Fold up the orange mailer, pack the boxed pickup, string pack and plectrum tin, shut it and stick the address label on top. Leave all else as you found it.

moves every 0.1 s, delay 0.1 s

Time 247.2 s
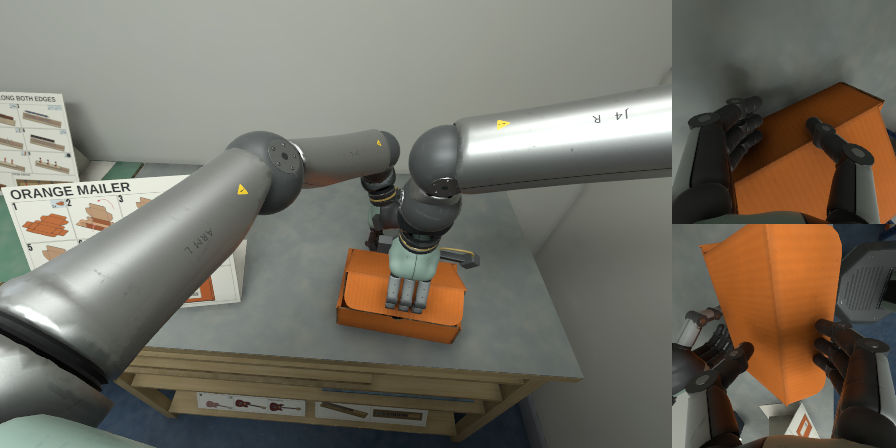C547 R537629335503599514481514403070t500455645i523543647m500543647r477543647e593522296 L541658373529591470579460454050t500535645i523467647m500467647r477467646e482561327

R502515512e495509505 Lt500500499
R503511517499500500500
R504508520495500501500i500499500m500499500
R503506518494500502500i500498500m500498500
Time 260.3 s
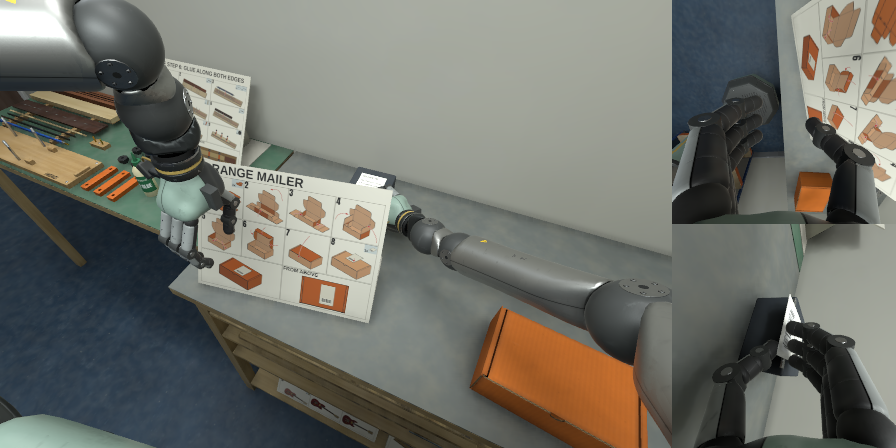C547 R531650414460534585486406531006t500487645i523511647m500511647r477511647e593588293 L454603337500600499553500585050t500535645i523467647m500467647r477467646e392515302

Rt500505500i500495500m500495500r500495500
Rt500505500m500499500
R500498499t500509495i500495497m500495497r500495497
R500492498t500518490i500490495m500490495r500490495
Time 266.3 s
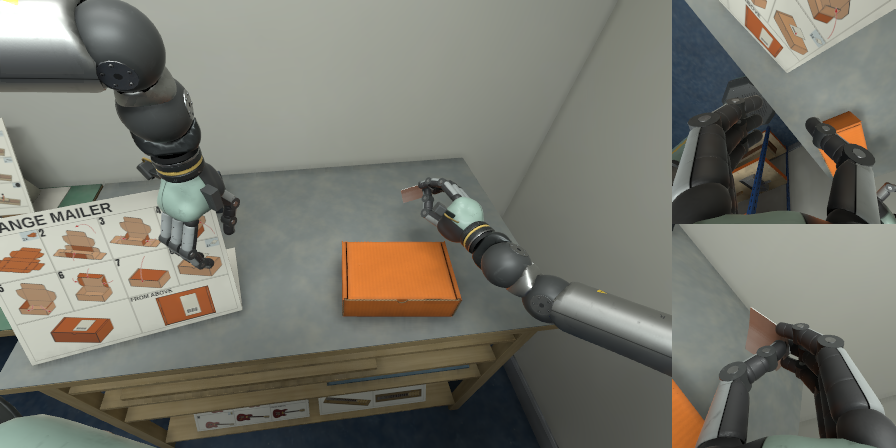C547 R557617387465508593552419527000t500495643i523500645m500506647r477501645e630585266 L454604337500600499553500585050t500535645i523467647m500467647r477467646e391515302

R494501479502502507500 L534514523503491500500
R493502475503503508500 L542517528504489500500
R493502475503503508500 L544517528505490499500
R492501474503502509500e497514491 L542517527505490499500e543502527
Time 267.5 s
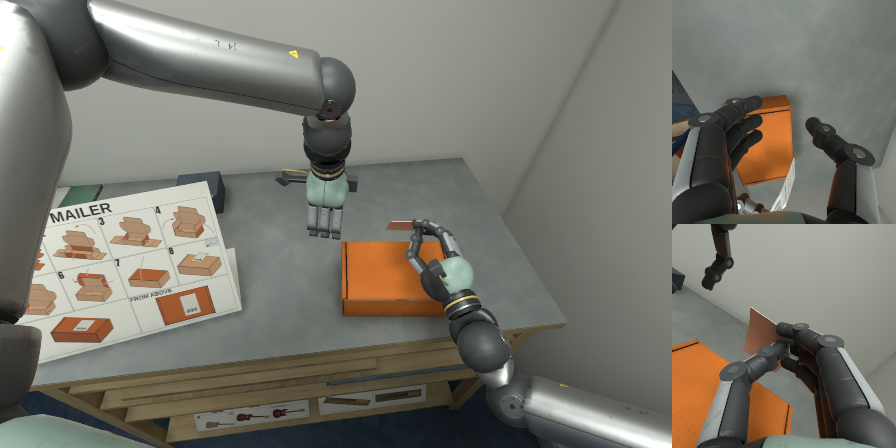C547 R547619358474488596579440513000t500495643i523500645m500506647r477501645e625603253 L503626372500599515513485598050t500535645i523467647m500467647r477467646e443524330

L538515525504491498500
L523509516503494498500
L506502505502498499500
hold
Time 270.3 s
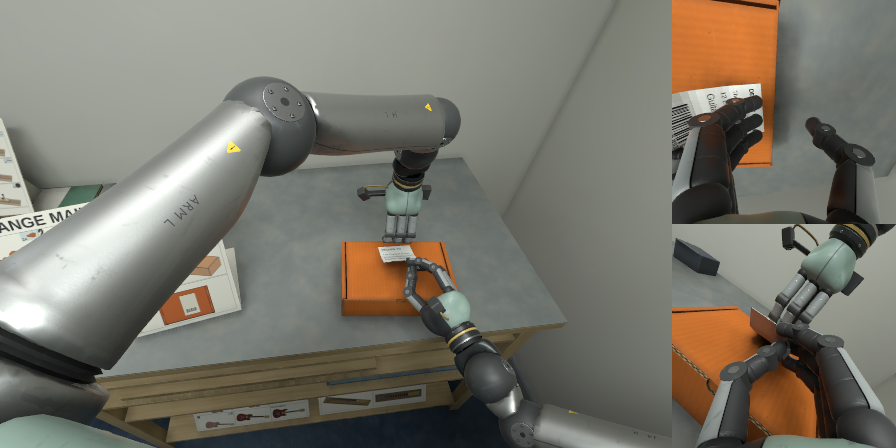C547 R546639351463498593574439528000t500495643i523500645m500507646r477502646e627603249 L539642380498599510500490599050t500535645i523467647m500467647r477467646e486544326

hold
R499499499
hold
hold
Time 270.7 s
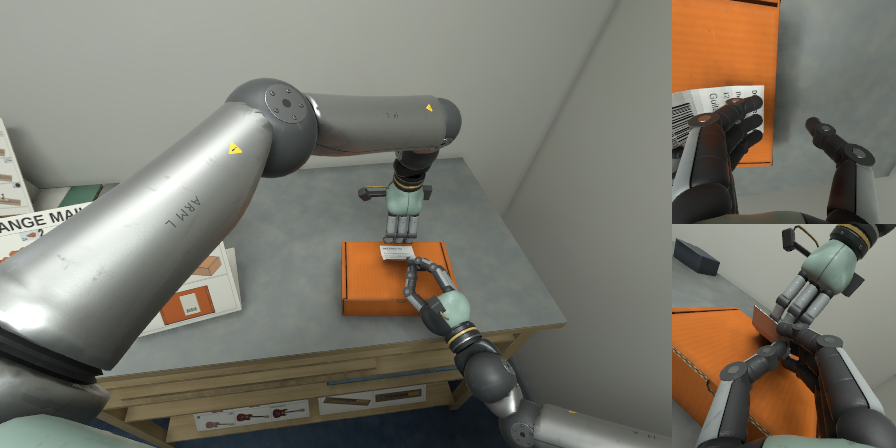C547 R546638351463498593574439528000t500495643i523501646m500507646r477502645e627603249 L539642380498599510499490599050t500535645i523467647m500467647r477467646e487545326

L498499497
L497499497
hold
hold
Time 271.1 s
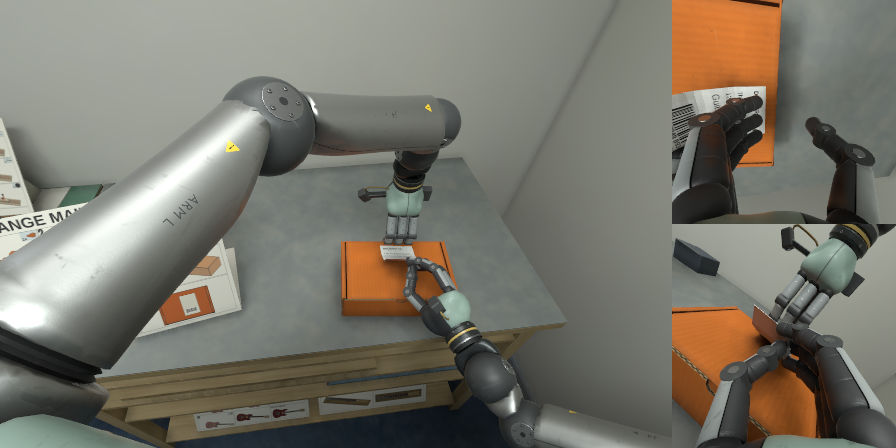C547 R546639351463498593574439528000t500495643i523501646m500507646r477502645e627603249 L539642380498599510499490599050t500535645i523467647m500467647r477467646e486544326

hold
R497499496 L499505496
R496499494 L498511494
R496499495 L498512494
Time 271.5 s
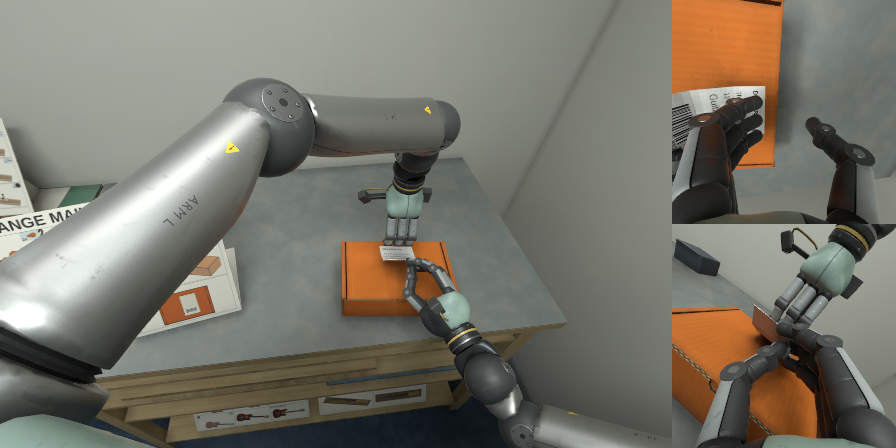C547 R546639350463498593574439529000t500495643i523501646m500507646r477502645e627603249 L539643379498599510500490599050t500535645i523467647m500467647r477467646e486545326

L498509495
L498508497
L498507498
hold
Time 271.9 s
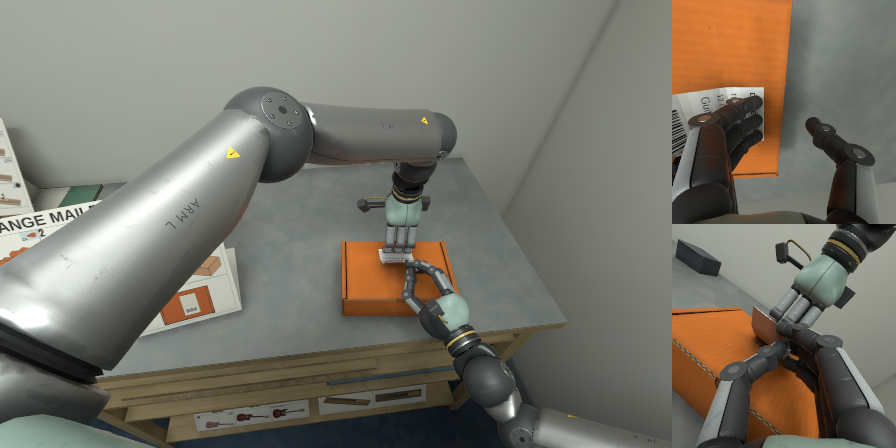C547 R545639349463499593574439528000t500495643i523500646m500507646r477502645e627603249 L539647378498599510499490600050t500535645i523467647m500467646r477467646e486547327

Ri500499499r500496498 L498505498r500499501
Li500499500
hold
Rt500514493m500482491r500497499 Lm500498501r500498502
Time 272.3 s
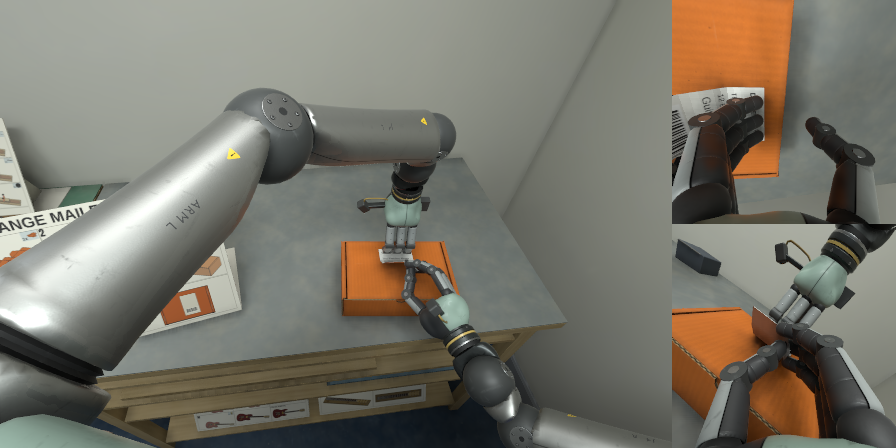C547 R545639349463499593574439528000t500495643i523501645m500507646r477502645e627603249 L539647378498600509499491600049t500535645i523468646m500468646r477468646e486548327

Rt500505498i500499500m500493497r500499500 Li500498501
R499499499t500499500i500501500m500501500r500501500 Lr500497502
hold
Rt500499500i500501500r500501500 Li500498500m500498501
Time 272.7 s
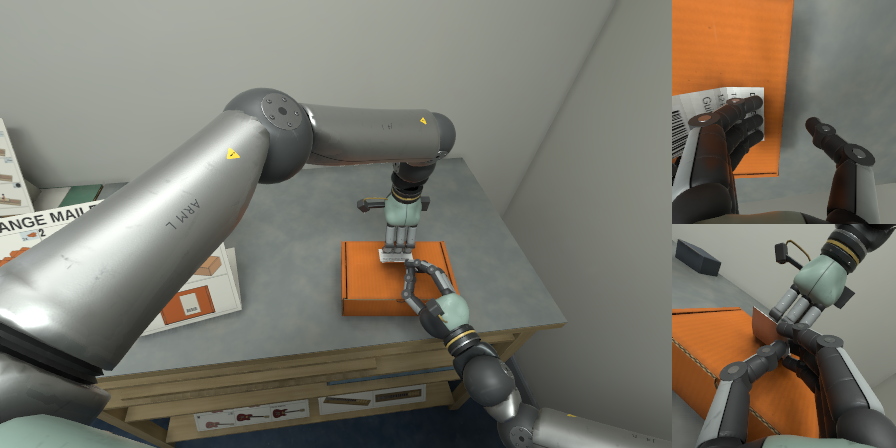C547 R545639349463498593574439528000t500494644i523501646m500508647r477503645e627603249 L539647378498600509499491600049t500535645i523467647m500468647r477468646e486548327

Ri500501500m500500499r500502500 Lm500498501
Rt500498499i500503499m500503499r500504500
Rt500493500i500510500m500507500r500508501 Lm500497500r500496501
Rt500487500i500516500m500510500r500512501
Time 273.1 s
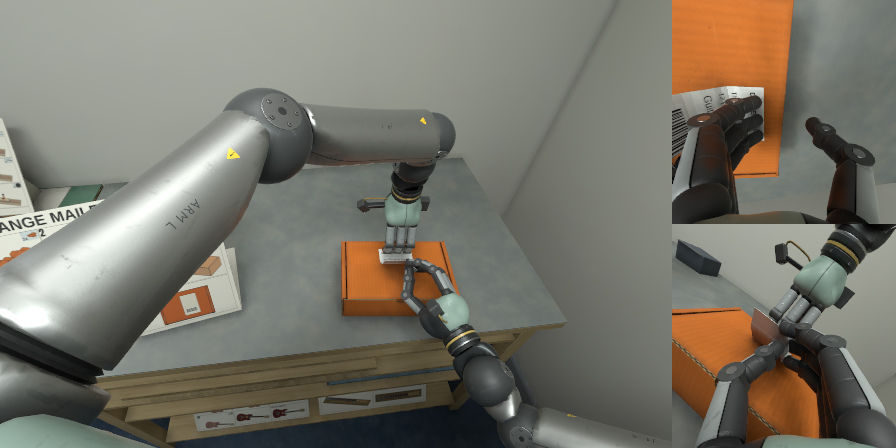C547 R545639349463498593574439528001t500491644i523504645m500510646r477505645e627603249 L539647378499600509499491600049t500535645i523466647m500468647r477468647e485548327

Rt500482500i500516501m500511500r500514501 Li500501500
Rt500479499i500514501m500511500r500514500
Rt500479499i500510501m500509500r500511500
Rt500484499m500505500 Lm500498501
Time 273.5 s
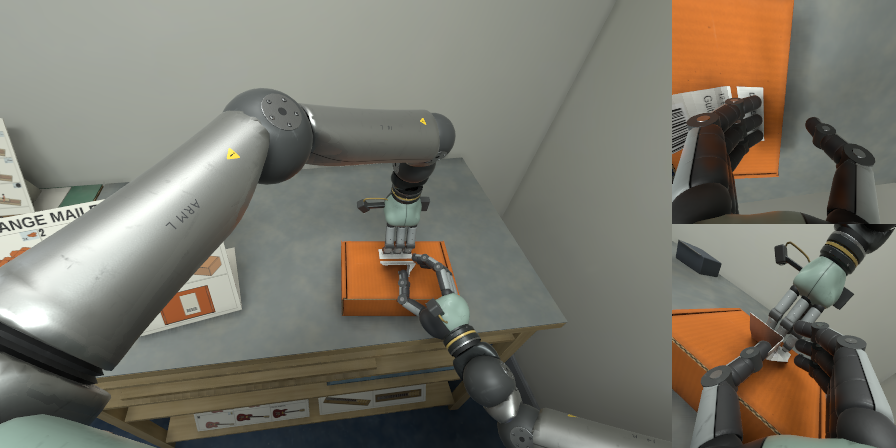C547 R545638349463498593574439528032t500473644i523521646m500522646r477520646e627603249 L539648378499600509499491600050t500535645i523466647m500467646r477468646e485548327

Li500501500r500495502
Rt500495500
Rt500500501
Rt500503501r500501500
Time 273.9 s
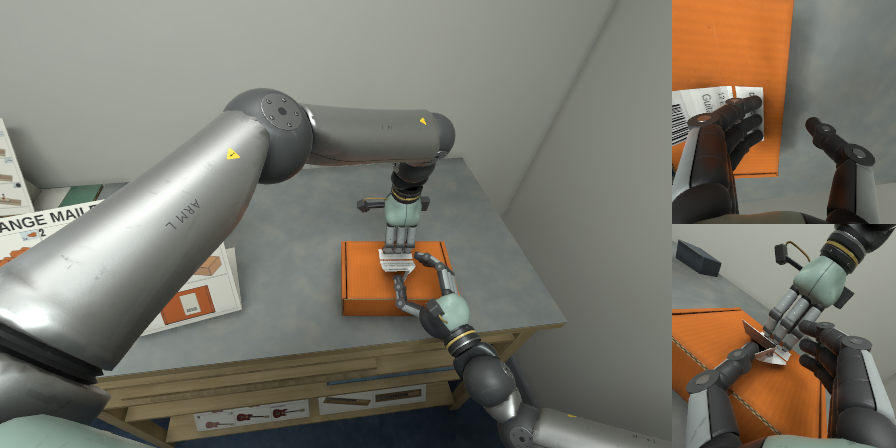C547 R545639349463498593574439528047t500461643i523525647m500526646r477525646e627603249 L539647378499600509499491600050t500535645i523467647m500467647r477468647e485548327

Rt500505501 Lr500495501
Rt500506501
Rt500506501
Rt500506501
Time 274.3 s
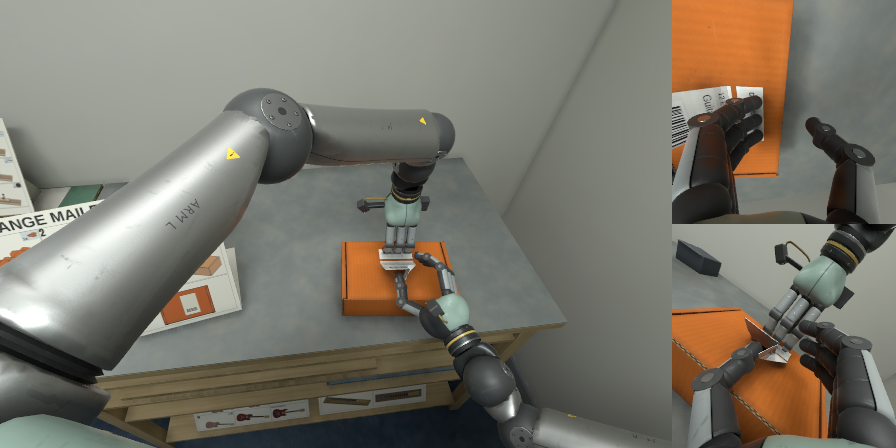C547 R545639349463498593574439528042t500466645i523526647m500526646r477526646e627603249 L539647378499600509499491600050t500535645i523467647m500467647r477468647e485548327

Rt500506500 Lr500494501
Rt500505500
Lm500499500
hold
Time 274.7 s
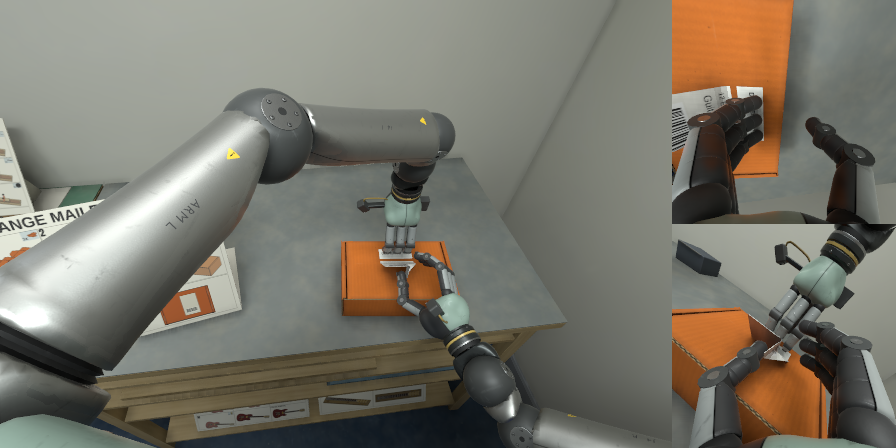C547 R545639349463498593574439528036t500472645i523526647m500526646r477526646e627603249 L539647378499600509499491600051t500535645i523467647m500466647r477467647e485548327

hold
hold
hold
hold
Rt500499500
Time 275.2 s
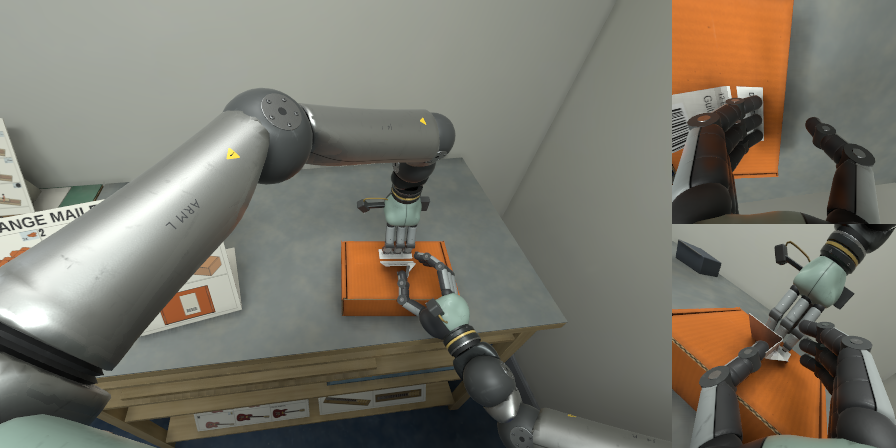C547 R545639349463498593574439528035t500473645i523526647m500526646r477526646e627603249 L539648378499600509499491600050t500535645i523467647m500466647r477467647e485548327

R498499500
hold
Rt500499500 Lr500493501
hold
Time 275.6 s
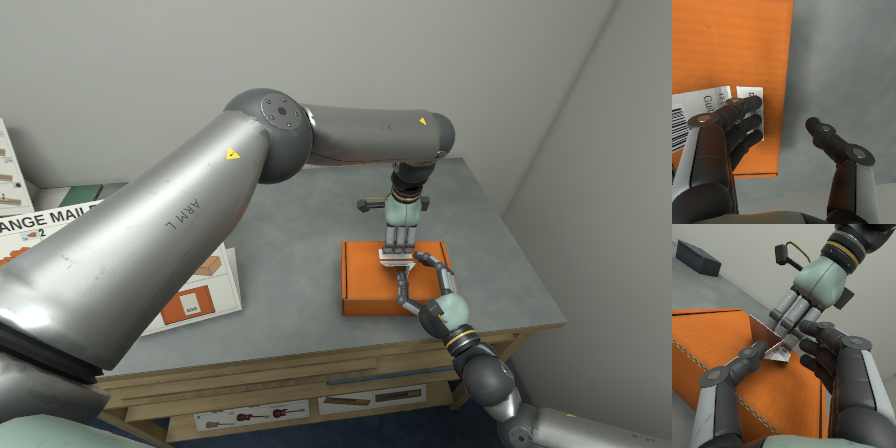C547 R545638349463498593574439528036t500472645i523526647m500526646r477526646e627603249 L539648378499600509499491600050t500535645i523467647m500466647r477467646e485548327

Rt500499500
R500499499 Lm500500501
R506498499498500500500t500499500 Lm500501500
R512498499497500500500
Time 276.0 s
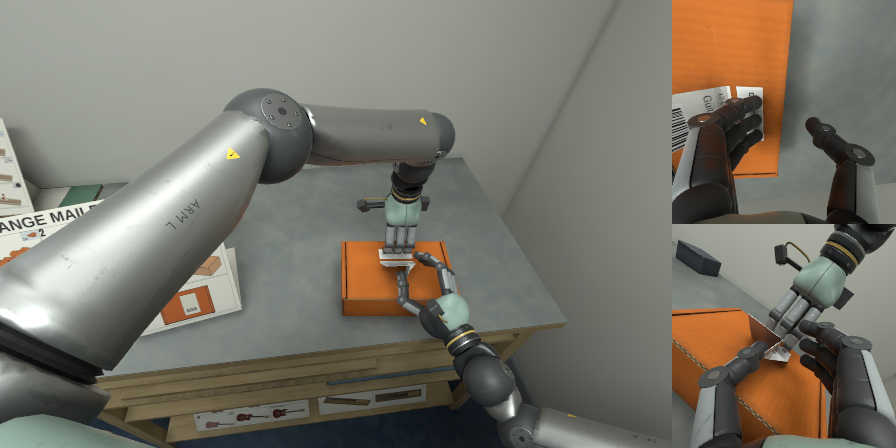C547 R546638349463499593574439529036t500471645i523526647m500526646r477526646e627603249 L539648378499600509499491600051t500535645i523467647m500466647r477467646e485548327

R515497497495500500500
R515498495493500500500
R516498492491500500500e517477492
R516498489488499500500
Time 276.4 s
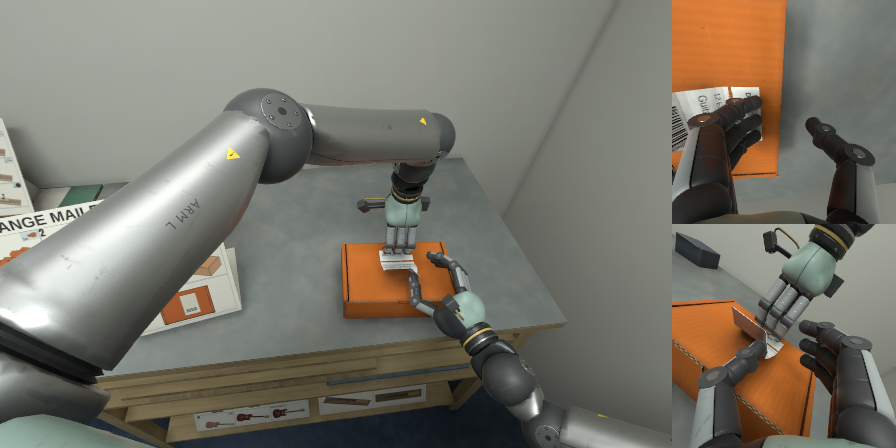C547 R552638348463507593574442534039t500469646i523526647m500526646r477526646e632598246 L539648378499600509499491600050t500535645i523467647m500467646r477464646e485548327

R517498488487499500500t500503499 Lr500498502
R515499489488500500500 Lr500501502
R508499493492500499500t500504499 Lr500502502
Lr500503501
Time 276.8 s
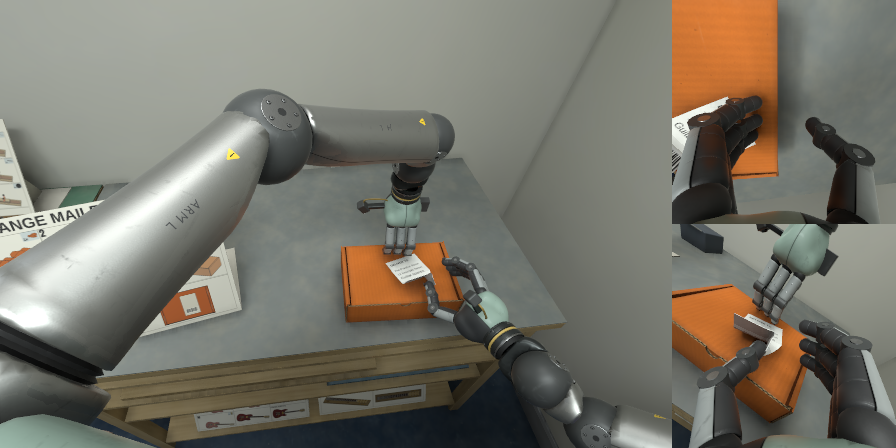C547 R559638344463523590574449543037t500470645i523526647m500526646r477526646e640587241 L539648378499600509499491600050t500535645i523467647m500467646r477462647e485548327

R499499500 Lr500504501
Lr500504501
Lr500505500
Lr500506500
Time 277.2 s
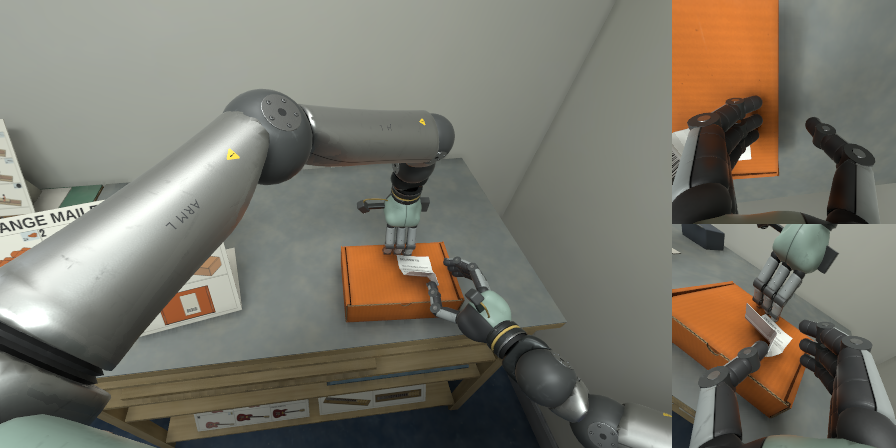C547 R559638344463524590574449544035t500472645i523526647m500526646r477526646e641586240 L539648378499600509499491600050t500535645i523467647m500467646r477462647e485548327

Lr500507500
Lr500507500
Rt500499500 Lr500508500
Lr500508500
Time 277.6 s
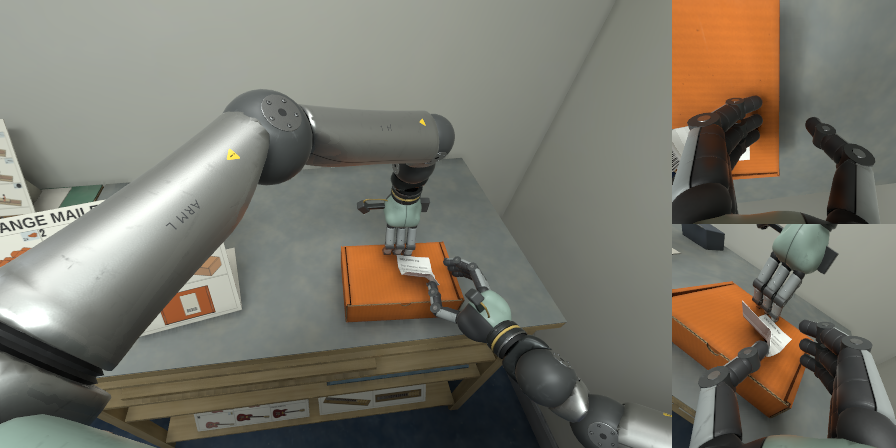C547 R559638344463524590574449544035t500472645i523526647m500526646r477526646e641586240 L539648378499600509500491600050t500535645i523467647m500467646r477463647e485548327

Lr500509500
Lr500509500
Rt500498500i500502499m500502500r500502500 Lr500510500
R500499500t500496501i500503500m500503501 L498498501
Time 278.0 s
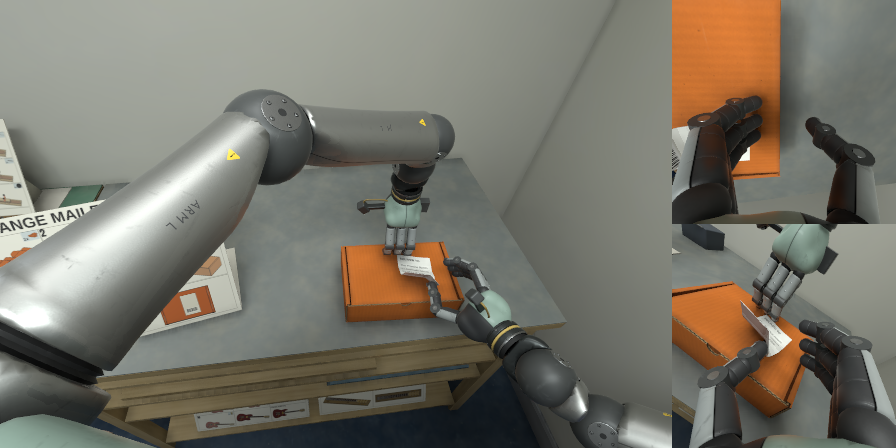C547 R559638344463524590574449544036t500472645i523526647m500526646r477526646e641586240 L539648377499600509500491600050t500535645i523467647m500467646r477465647e485548327

R501499501i500502500m500502500 L498491501
R500497501t500493500i500504500m500504500r500504500 L499485499500497501500r500501499
R499496501501499499500t500496500i500502500m500502500r500501500 L499483497497495500500r500496500
R499496502503497499500t500493500i500504500m500504500r500504500 L500487496497496500500r500494500
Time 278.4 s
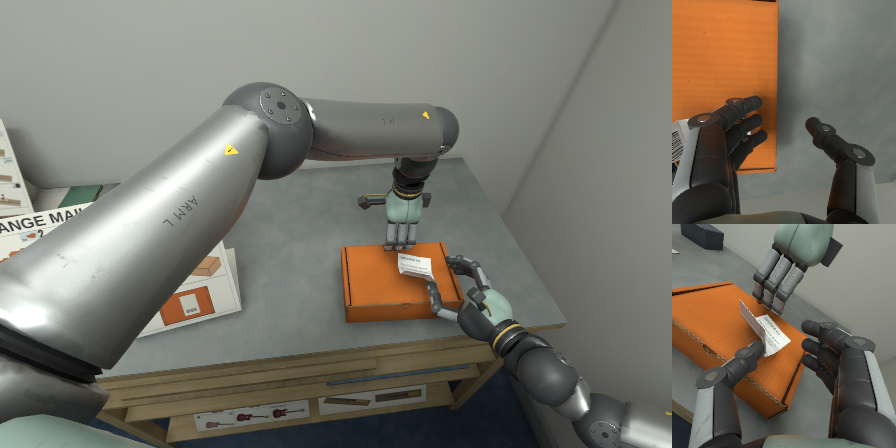C547 R560638344463524590574449545044t500467645i523529646m500529647r477529646e641585239 L539644377497600508497492600050t500535645i523467647m500467646r477472647e485546326

R499497503503497498500t500496500i500502500m500502500r500502500
R498498503503497498500t500493499i500505500m500505500r500505500
R497498504503497498500t500496499i500503500m500503500r500503500
R497497504503497498500t500493499i500506500m500506500r500506500
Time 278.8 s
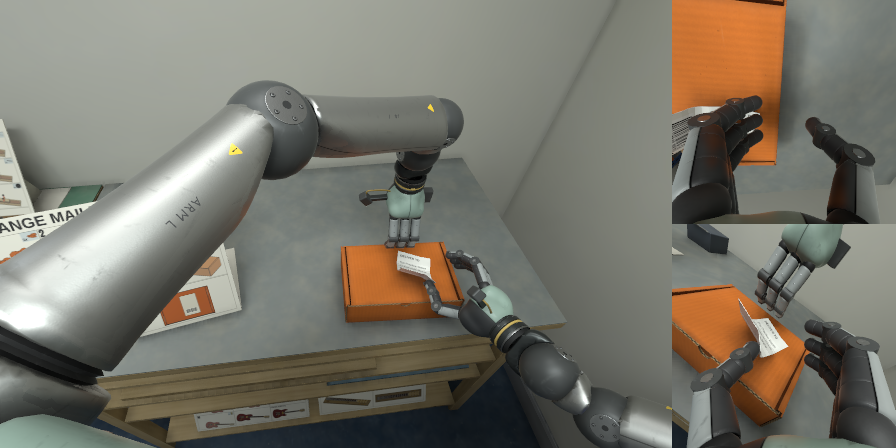C547 R560637346459521589570445545054t500461645i523533646m500533647r477532646e641585240 L539642377497600506494494600050t500535645i523467647m500467646r477468647e487545326

R497497504504497497500t500495500i500503500m500503500r500503500
R496497504504496497500t500493500i500506500m500506500r500506500
R496497504504496498500t500496500i500503500m500503500r500503500
R496497504504496498500t500493500i500506500m500506500r500506500
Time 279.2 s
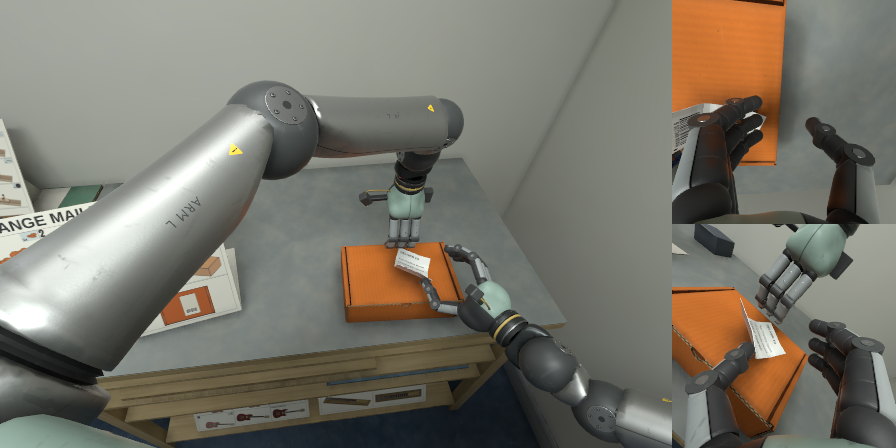C547 R559635348455518588566440546065t500455645i523538646m500538647r477537646e640585241 L539642377497600506494494600050t500535645i523467647m500467646r477467647e487545326

R497498504504496497500t500496500i500503500m500503500r500503500
R496498504504496497500t500493500i500506500m500506500r500506500
R496498504503497497500t500496500i500503500m500503500r500504500
R497498504503497498500t500494500i500506500m500506500r500506500
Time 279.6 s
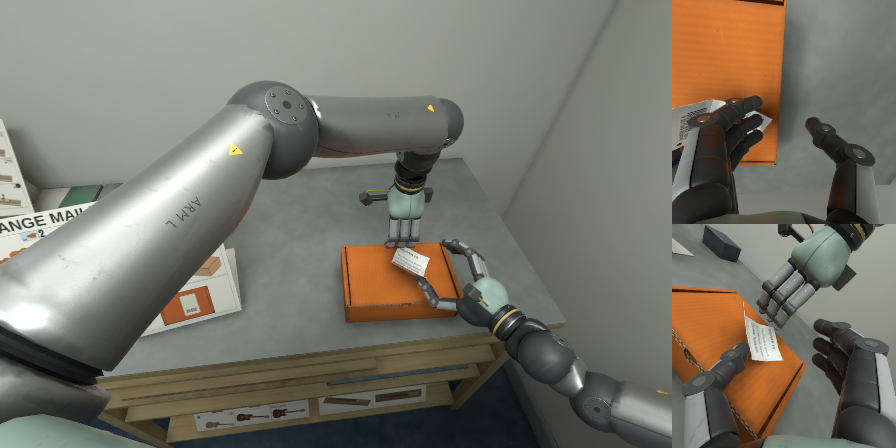C547 R557635350451515586560435546075t500449645i523543647m500543647r477543646e640585243 L539642377497600506494494600050t500535645i523467647m500467646r477467647e487545326

R496498503503496498500t500497500i500503500m500503500r500503500
R496498503503497498500t500495500i500505500m500505500r500505500
R497498503503497498500t500498500i500502500m500502500r500502500
R497498503503497498500t500495500i500505500m500505500r500505500
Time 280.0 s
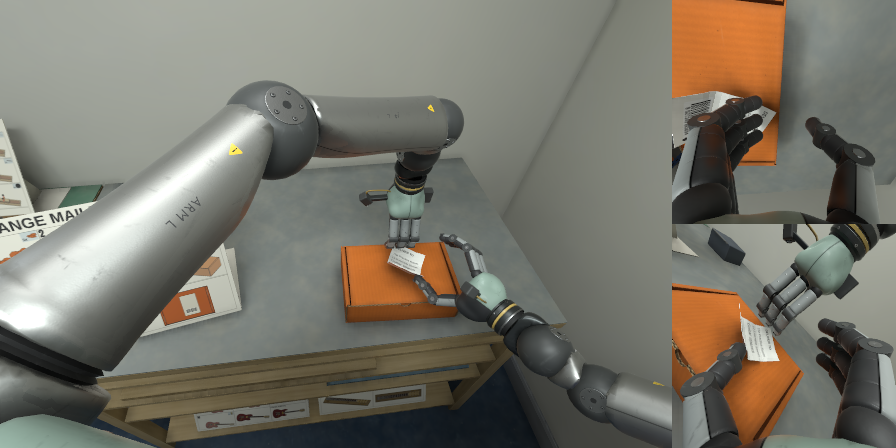C547 R556634352447512584556431545084t500445645i523547647m500547647r477547646e639585245 L539642377497600506494494600050t500535645i523467647m500467646r477467647e487545326

R498498503t500499500i500501500m500501500r500501500
R499497502501499499500t500496500i500504500m500504500r500504500
R500496501t500494499i500507500m500507500r500506500
Rt500491499i500508500m500508500r500508500
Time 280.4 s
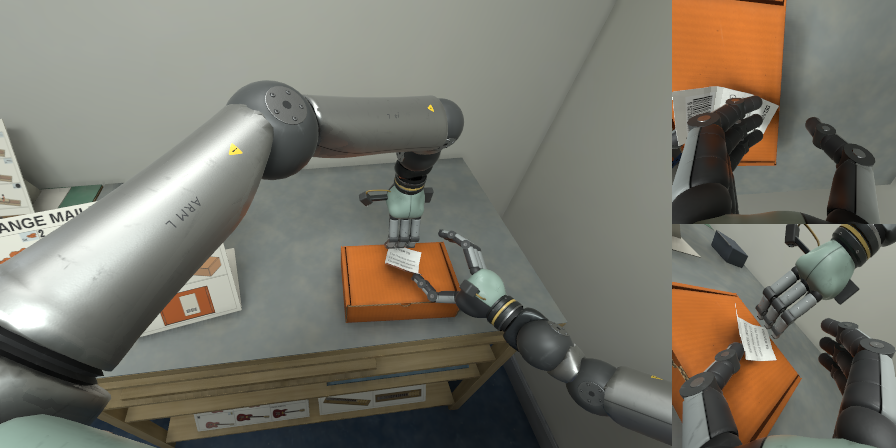C547 R556633353445511583554429545090t500442645i523550647m500550647r477551646e639585246 L539642377497600506494494600050t500535645i523467647m500467646r477467647e487545326

Rt500492499i500506500m500506500
hold
hold
hold
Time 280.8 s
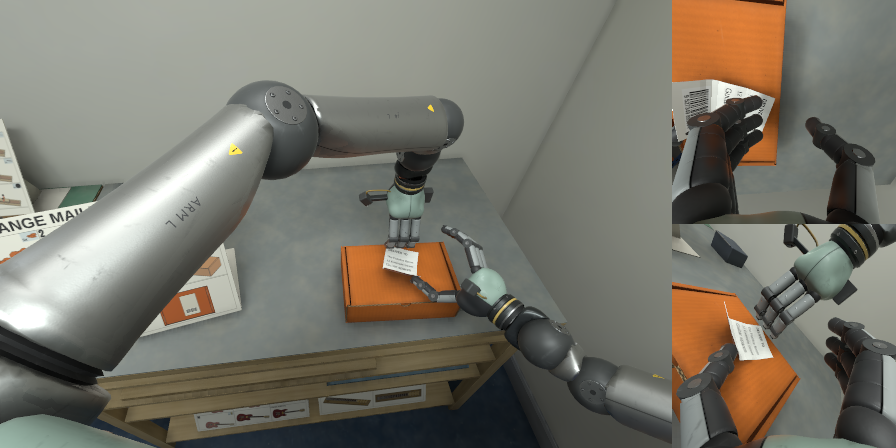C547 R556633353445511583554429545105t500435644i523557647m500557647r477557647e639585246 L539642377497600506494494600050t500535645i523467647m500467646r477467647e487545326

Rt500499500
Rt500500501
Rt500501501
R498499501501497499500t500503501 L499501497
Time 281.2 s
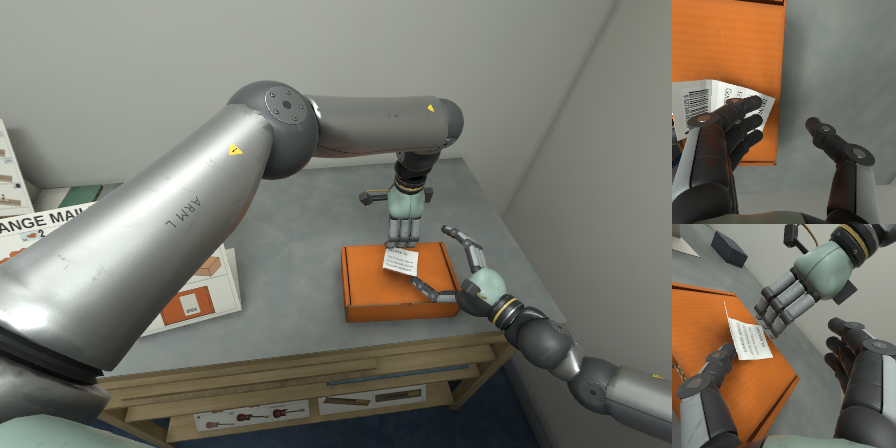C547 R556633353445511583554429545106t500434644i523557647m500557647r477557647e639585246 L539642377497600506494494600050t500535645i523467647m500467646r477467647e487545326

R497499504501493498500t500503501 L499502494
R496499505501490497500t500504501e500491512 L499503493
R497498505500487496500 L498503493e499499500
R498497505500487496500t500503500 L498504493
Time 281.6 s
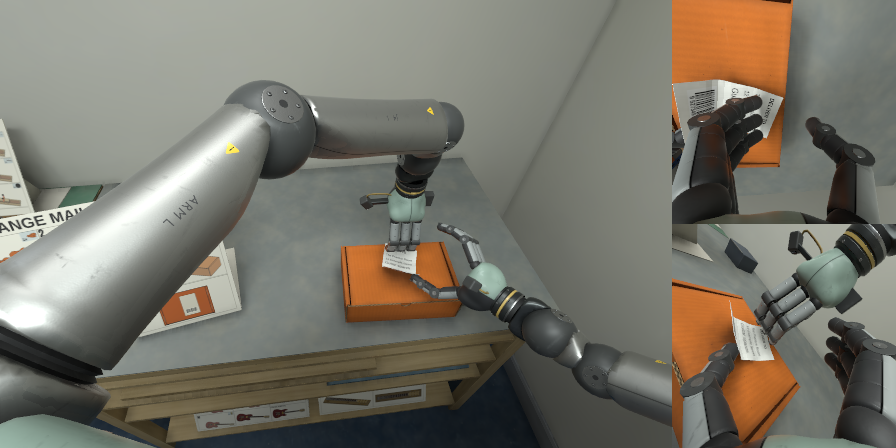C547 R555633355436512576546426550103t500437645i523557647m500557647r477557647e639583248 L540643375497600506494494600050t500535645i523467647m500467646r477467647e486545326

R499497504500489497500t500503500 L498503493
R498498502499493499500 L499501494
R498499500499497499500
hold
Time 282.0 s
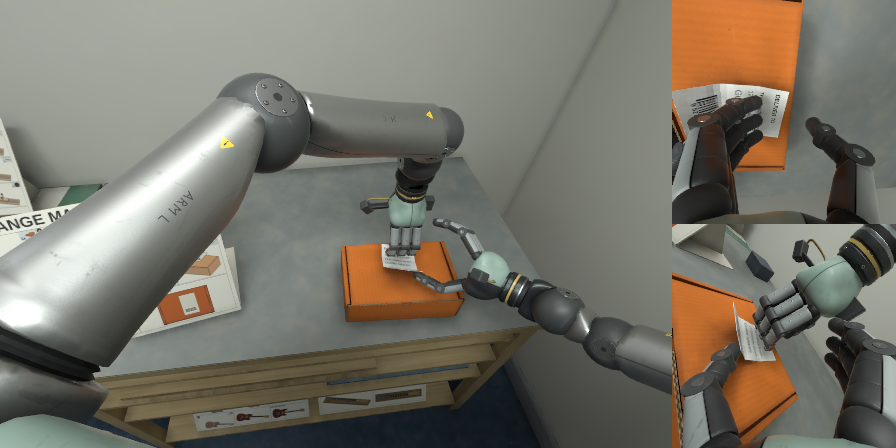C547 R555632356427515566536426557100t500440645i523557647m500557647r477557647e639579251 L540644373497600506494494600050t500535645i523467647m500467646r477467647e485544326

L498499499
hold
R498500499500497499500t500500499
R498500498500492497500t500499499
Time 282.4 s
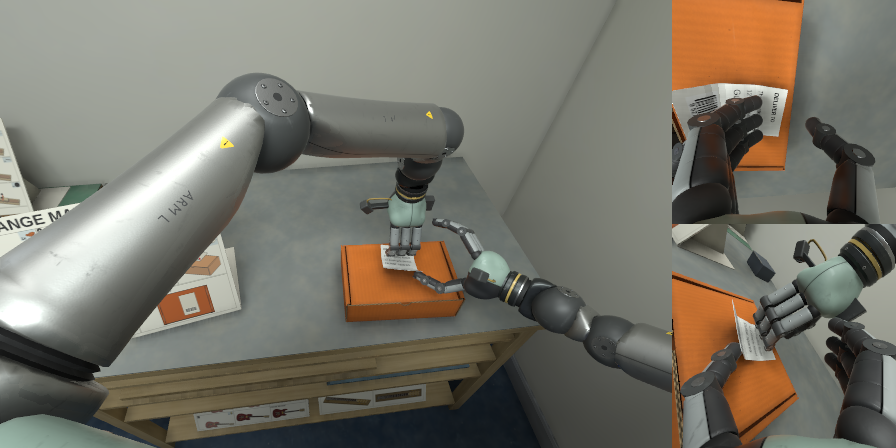C547 R555632356426516566535425557100t500440645i523557647m500557647r477557647e639578252 L539644373497600506494494600050t500535645i523467647m500467646r477467647e485544327

R498500498501491495500 L499501498
R497500499500492495500 L499503496
R498501499500494497500t500499500 L498505496
R499499499 L498507497
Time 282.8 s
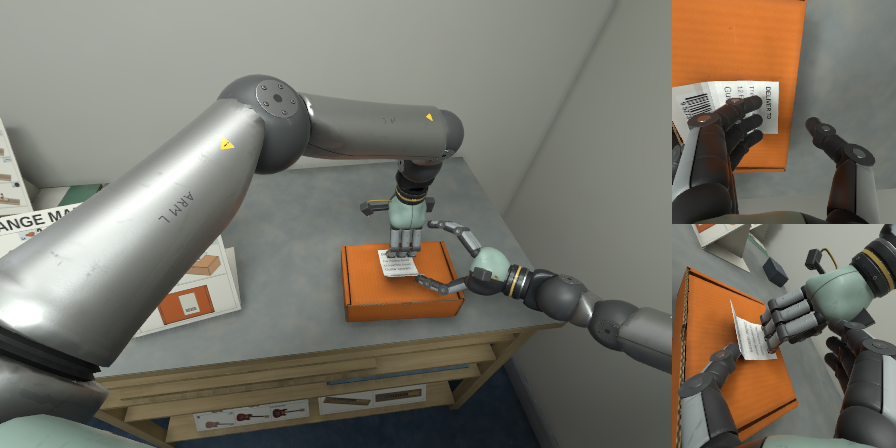C547 R554632356420520556523423560100t500439644i523557647m500557647r477557647e639576254 L540645372497600506494494600050t500535645i523467647m500467646r477467647e485544327

L498508498
L499508498
hold
L498505499
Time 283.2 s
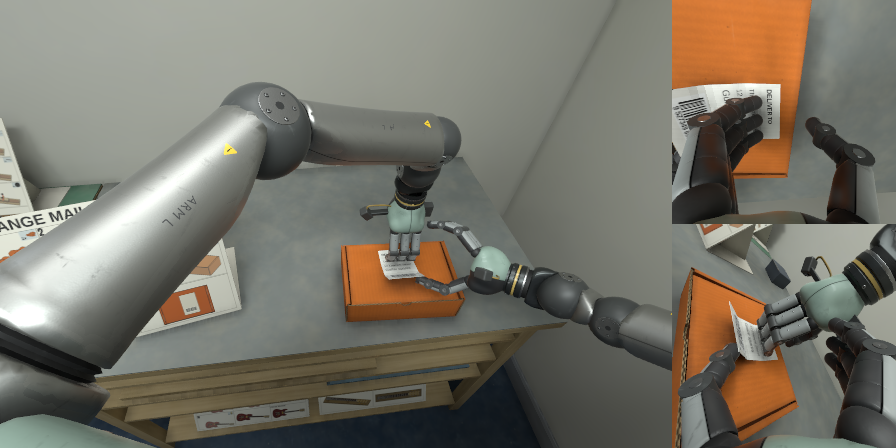C547 R554632356419520555522423560101t500438644i523557647m500557647r477557647e639576255 L540648372498600506494494600049t500535645i523467647m500468646r477468646e485546327

Rt500500501
Lm500499501r500498501
hold
Lm500498501
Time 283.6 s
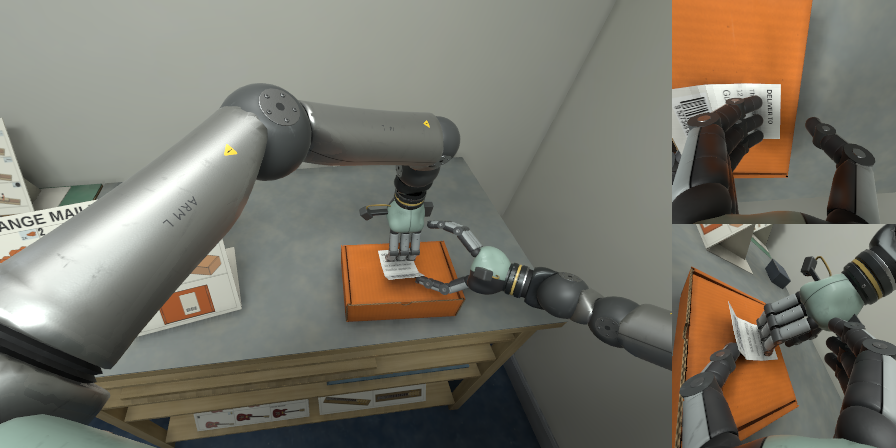C547 R554633356419520555522423560101t500438645i523557647m500557647r477557647e639576255 L540648372498600505494495600049t500535645i523467647m500468646r477468646e485547327

Lr500497502
R499500501497502500500
R499502503490504499500
R500503504486505498500
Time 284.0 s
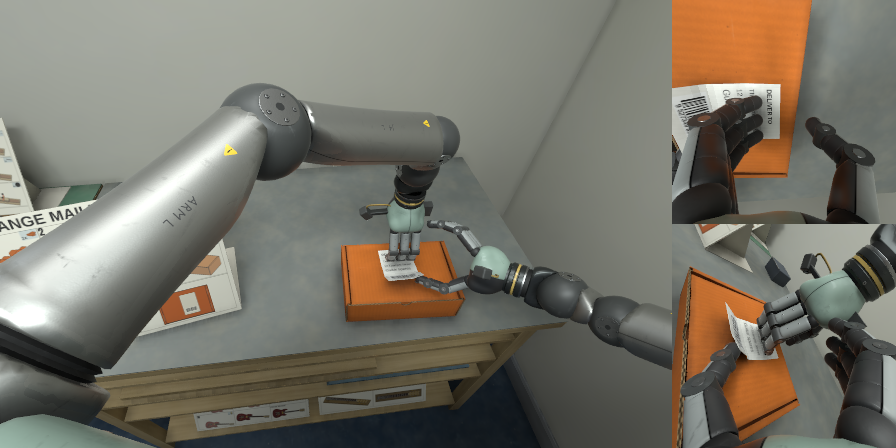C547 R554633356420522556523426563101t500438645i523557647m500557647r477557647e639576255 L540648372498600505494495600050t500535645i523467647m500467647r477468646e485547327

R500503504484505498500e499488508
R500504502484505498500
R500504502484505497500 Lr500497501
R500504500485504497500
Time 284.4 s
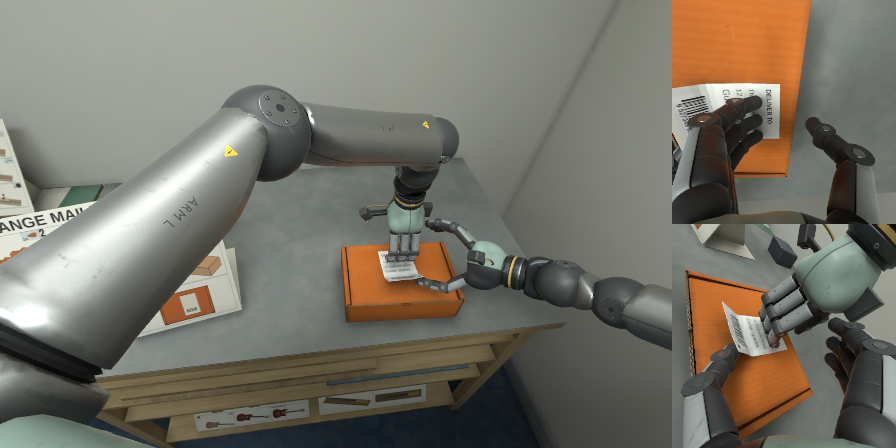C547 R555636358425538555527442577101t500438645i523557647m500557647r477557647e639572257 L540648372498600505494495600050t500535645i523467647m500467647r477468646e485547327

R500503499486504497500t500501499
R500503497487504497500 Lr500496502
R500503495489503498500
R500503493491501498500t500501500
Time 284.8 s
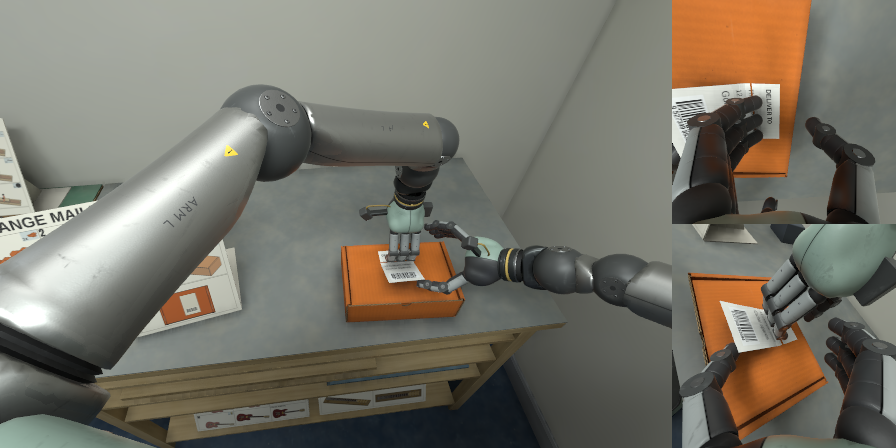C547 R555638357430551550530457585100t500439645i523557647m500557647r477557647e639568260 L540648372498600505494495600050t500535645i523467647m500467647r477467646e485547327

R500502493494500499500 Lm500498500
R499500494496500499500
R499500496
Lr500496501
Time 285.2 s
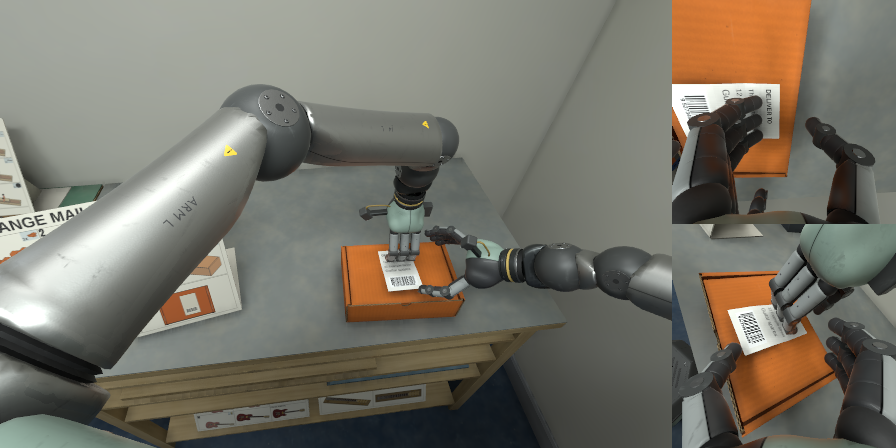C547 R555639354432557546530465589100t500440645i523557647m500557647r477557647e639566260 L540648372498600505494495600051t500535645i523467647m500466647r477467647e485547327

hold
hold
Lm500500501
R503499500
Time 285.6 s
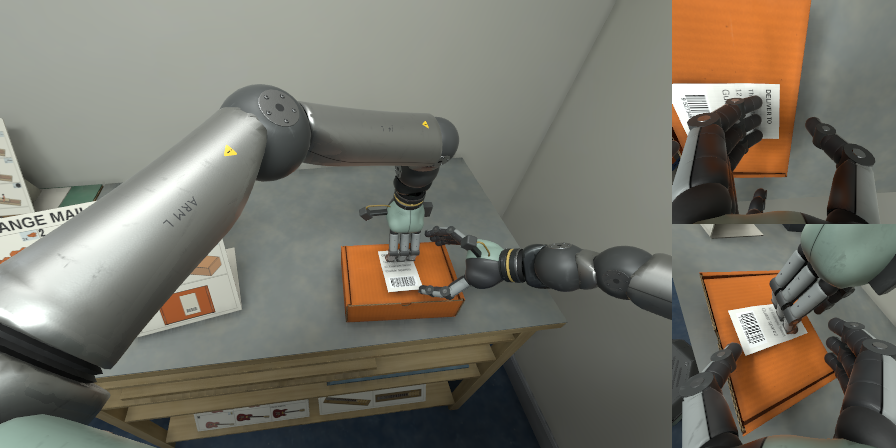C547 R555639354432557546530465589100t500440645i523557647m500557647r477557647e639566260 L540648372498600505494495600051t500535645i523467647m500466646r477467646e485547327

R512500502
R518501503e502496497
R518502502e502496497 Lm500501500
R515503503
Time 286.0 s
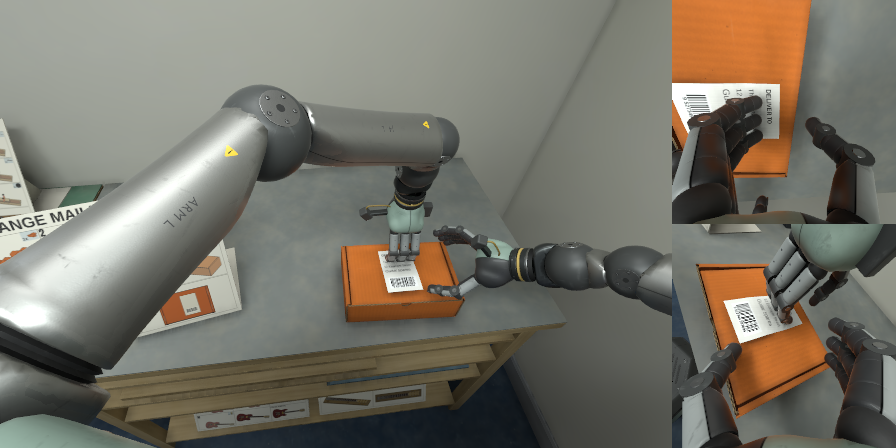C547 R561640355432557546530465589100t500440645i523557647m500557647r477557647e640565259 L540648372498600505494495600051t500535645i523467647m500466647r477467646e485547327

R509506503
R504509502 Lr500495502
R502509502
R502507502 L499505495
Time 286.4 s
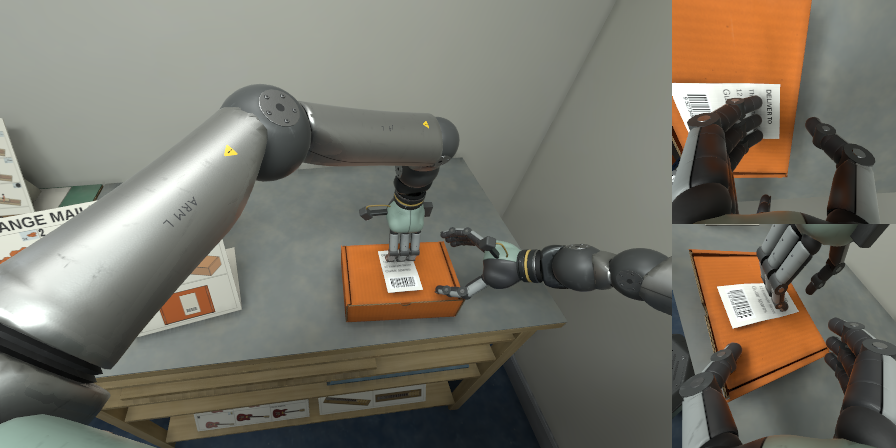C547 R565643356431557546530465589100t500440645i523557647m500557647r477557647e640566259 L540648372498600505494495600051t500535645i523467647m500466647r477467646e485547327

L499505488m500501500
L499505481501500501500r500493502
R501505500 L500505479m500500501r500490502
L500504479501500501500m500499501
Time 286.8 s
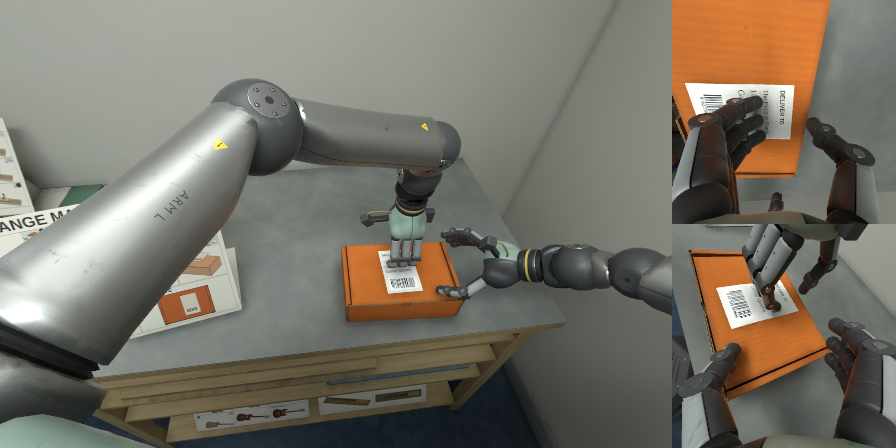C547 R566643357431556545530466589100t500439645i523557647m500557647r477557647e640566260 L540648368498600506494494600048t500535645i523468646m500469646r477472646e483546328

Rt500502501 L500505478m500498501r500488502
L499504479501500501500i500499500m500497501r500487502
L499504479m500496501
L499504480r500487502
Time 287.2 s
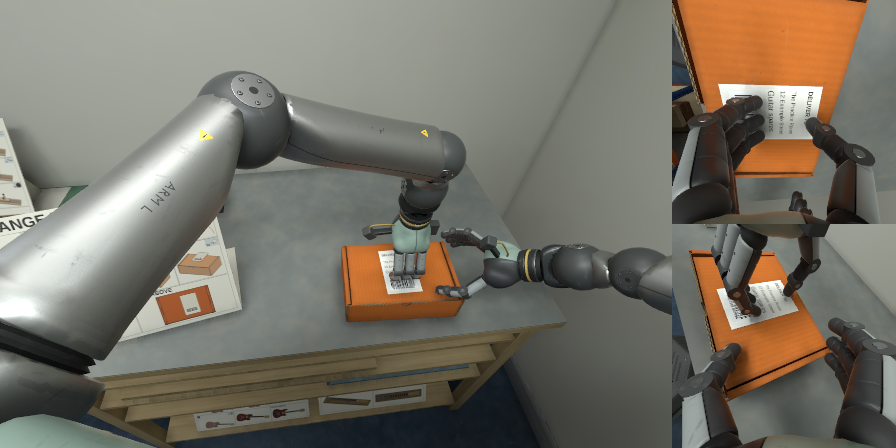C547 R566643357431556545530466589100t500440645i523557647m500557647r477557647e640566260 L541648359498600507493493599048t500535645i523467647m500469647r477469647e480544330

Rt500502500 L499505479501501501500m500496500r500488501
L499504483
Rt500503500 L499504490m500496500
hold
